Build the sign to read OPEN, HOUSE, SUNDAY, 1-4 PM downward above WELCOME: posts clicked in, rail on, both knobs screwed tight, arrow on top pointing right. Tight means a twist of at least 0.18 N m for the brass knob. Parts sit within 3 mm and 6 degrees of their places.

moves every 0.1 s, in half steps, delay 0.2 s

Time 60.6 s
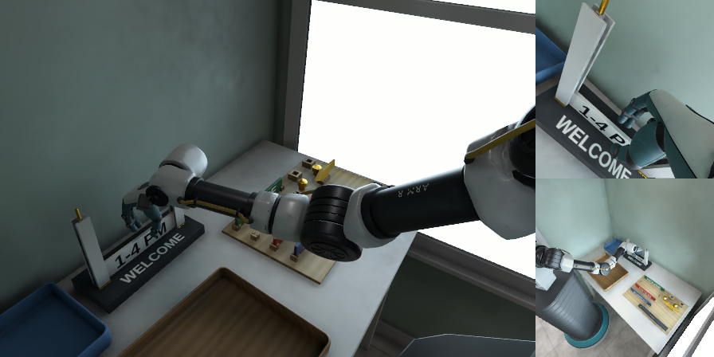C536 R440648404495600499408495539031t515523625i523570626m506570625r490540565l479539559e532597355

R595494463498478496500
R595500463500478496500
R593510464500478496500
R588518466500478496500
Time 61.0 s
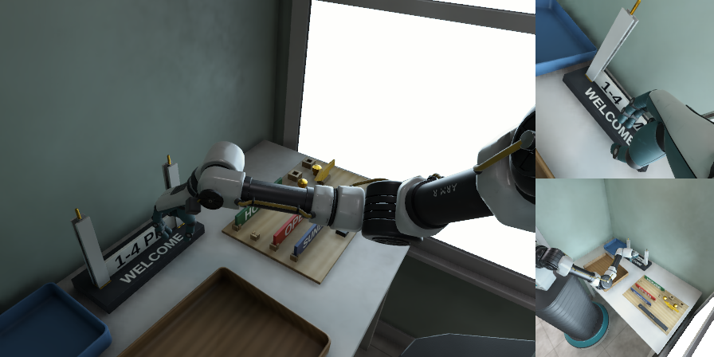C536 R462646396497600500403498522031t515523625i524569625m506570625r490540566l479539559e564599367

R568526472498484496500
R546532481499490498500
R522522491
hold
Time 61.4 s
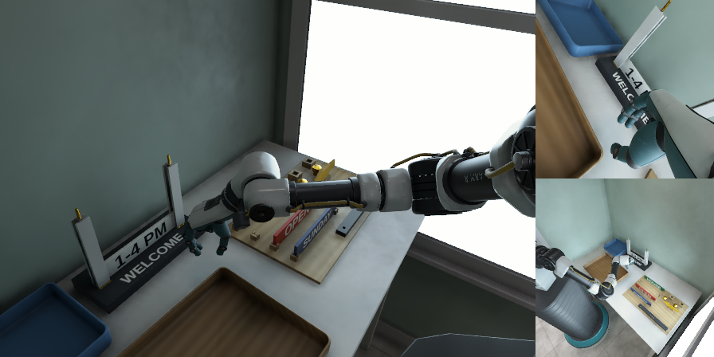C536 R477651391500600500401500511031t515523625i524569625m506570625r490540566l479539559e578592373

R499498498
hold
hold
R499498498500498500500
B500500498
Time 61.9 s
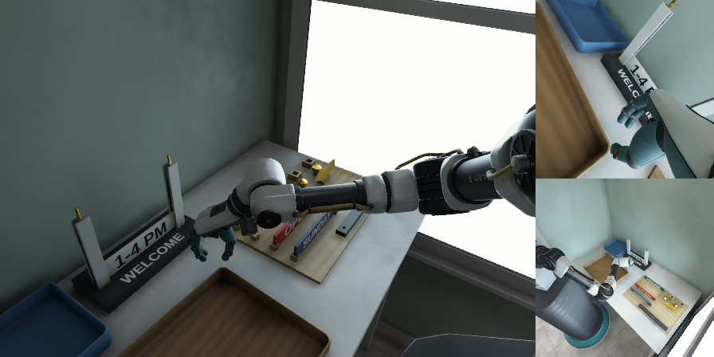C536 R478653390500600500400500510031t515523625i524569625m506570625r490540566l479539559e581591373

B502499489
B505498475
B508498461
B510497448
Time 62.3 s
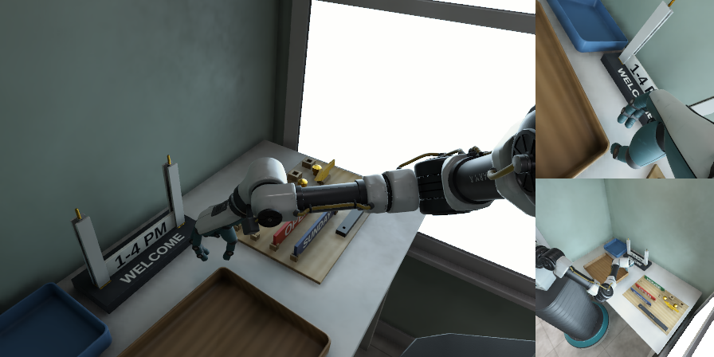C536 R481653392500600500401500511031t515523625i524569625m506570625r490540566l479539559e583592373

B511496439
R499496498 B512495432
B513495428
B514495428
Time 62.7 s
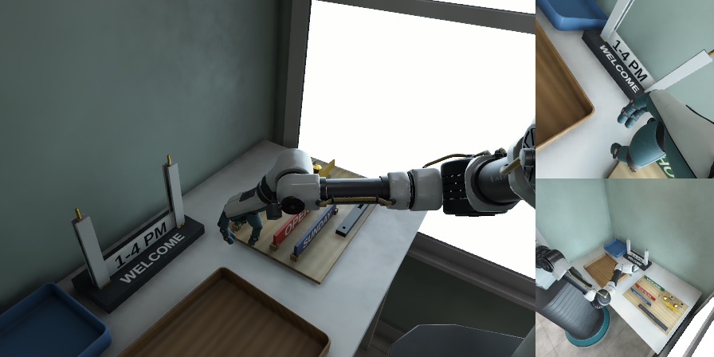C536 R498653407500600500404500527031t515523625i524569625m506570625r490540566l479539559e598591371

B513495430
B511495438
B510496446
B508497458
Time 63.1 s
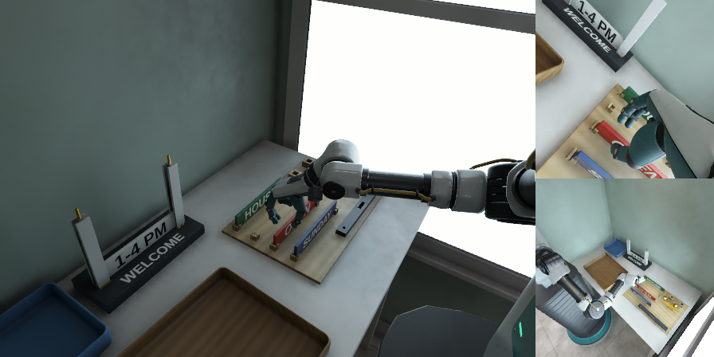C536 R522653420499600500411500545031t515523625i524569625m506570625r490540566l479539559e610591367

B505498471
B502499486
hold
hold
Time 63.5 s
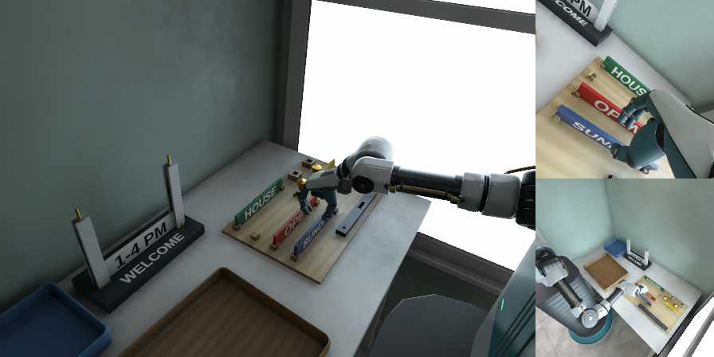C536 R540653427499600500418500557031t515523625i524569625m506570625r490540566l479539559e621591362

hold
hold
R500508500
R500520500500502500500
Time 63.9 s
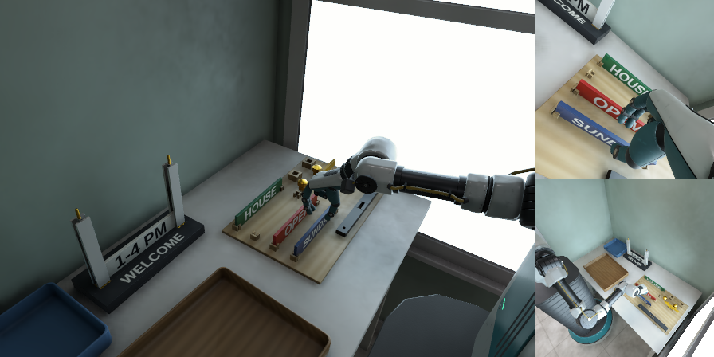C536 R541653427499600500418500557031t515523625i524569625m506570625r490540566l479539559e621591362

R500536500
R499544498
R497538497
R497524497
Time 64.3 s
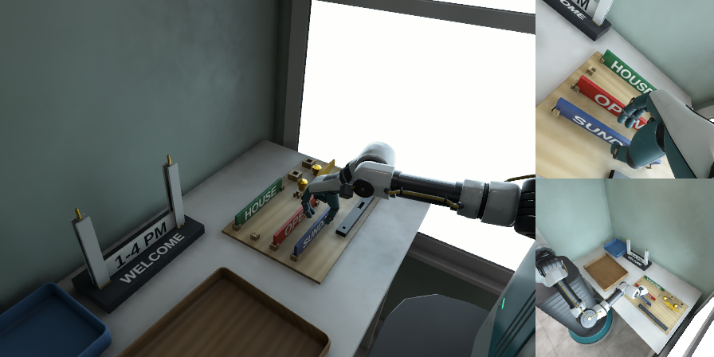C536 R541657427499600500418500558031t515523625i524569625m506570625r490540566l479539559e618595359

hold
R499500498
hold
hold
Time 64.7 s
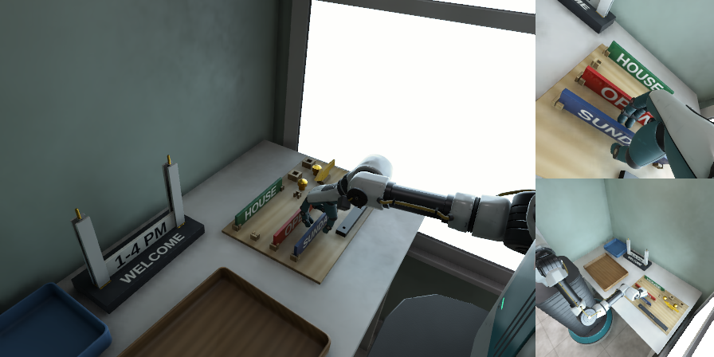C536 R541664427499600500418500558031t515523625i524569625m506570625r490540566l479539559e615599357

hold
hold
R498498501
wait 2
R497496499
hold
Rt500506500i500496500m500495500
R499498498
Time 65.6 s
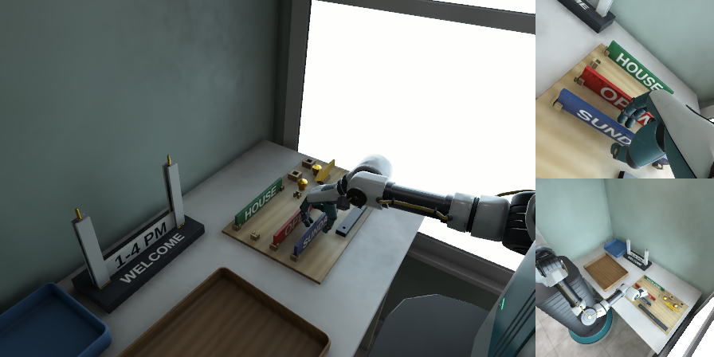C536 R540664427499600500418500558031t515523625i524569625m506570625r490540566l479539559e615599357

Ri500496500m500495500
Rt500505500i500496500m500495500
R499498498t500504500i500496500m500495500
Rt500504500i500496500m500495500
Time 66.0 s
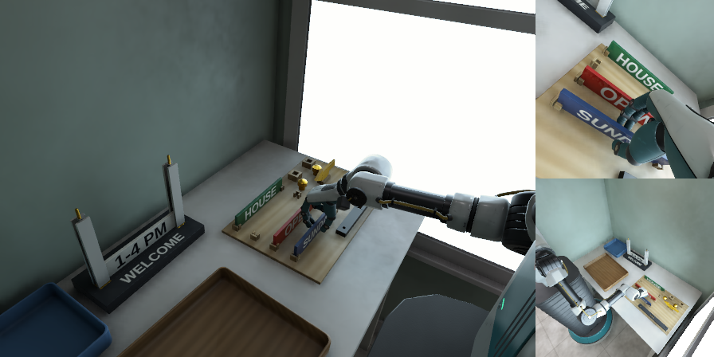C536 R540664427499600500418500558020t515530625i524565625m506564625r490540566l479539559e615599357

Rt500505500i500495500m500494500
Rt499505500i500495500m500495500
Rt499505500i500495500
Rt500504498i499499499m500497498
